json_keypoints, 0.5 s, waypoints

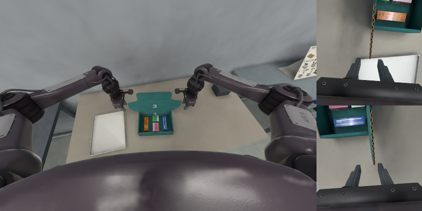R 499 -207 165, 0 7 -100, 100 0 0, 40. L 507 210 165, 0 -7 -100, -100 0 0, 40. Base. Camera 126 -3 791, 52 -3 -85, -5 -100 0
{"right": {"points": [499.5, -215.3, 285.2, 469.1, -206.9, 165.6, 529.3, -206.9, 165.4]}, "left": {"points": [507.2, 218.7, 285.1, 476.8, 210.5, 165.5, 536.7, 210.5, 165.3]}, "base": [0.0, 0.0, 0.000]}

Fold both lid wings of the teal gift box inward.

{"right": {"points": [505.7, -171.9, 285.3, 495.2, -163.3, 165.6, 515.4, -163.2, 165.6]}, "left": {"points": [507.6, 174.8, 284.7, 497.2, 166.5, 165.0, 517.2, 166.4, 164.9]}, "base": [0.0, 0.1, 0.000]}
